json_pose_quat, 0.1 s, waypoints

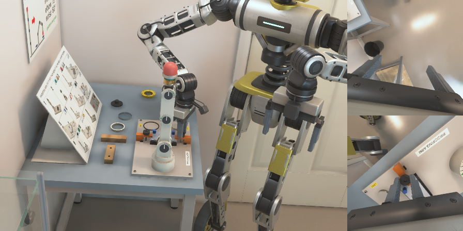R 288 -208 58, 0 0 -100, 99 15 0, 23. L 528 235 353, 0 0 -100, 0 100 0, 110. Base. Camera 1469 452 936, -74 -44 -51, -55 83 8
{"right": {"position": [0.288, -0.208, 0.058], "rotation": [0.002, -0.650, -0.760, 0.000], "gripper": 0.023}, "left": {"position": [0.528, 0.235, 0.353], "rotation": [0.000, 0.000, -1.000, 0.000], "gripper": 0.110}, "base": [0.000, 0.000, 0.000]}

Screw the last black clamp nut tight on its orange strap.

{"right": {"position": [0.289, -0.209, 0.060], "rotation": [0.001, -0.648, -0.761, 0.003], "gripper": 0.037}}
